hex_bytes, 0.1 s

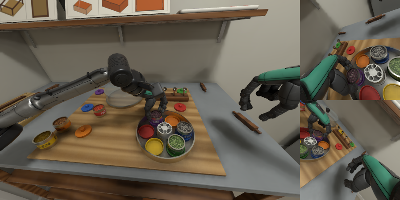R 269 183 197, 0 100 1, -25 -1 97, 25, tips 15 27 124, 24 66 126, 6 67 125, -10 40 66, -21 39 60. L 13 270 292, 1 100 -1, -71 0 -70, 52, tips 15 -13 125, 24 -80 125, 6 -79 125, -10 -41 57, -22 -41 52. Base. Camera 328, -2 58 82, 100 4 0

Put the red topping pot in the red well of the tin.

800800800800800800BD28008008008008008008008008008008008008008008007F58067D38008008006F2800800800800800800800800800800800800800800800800800800
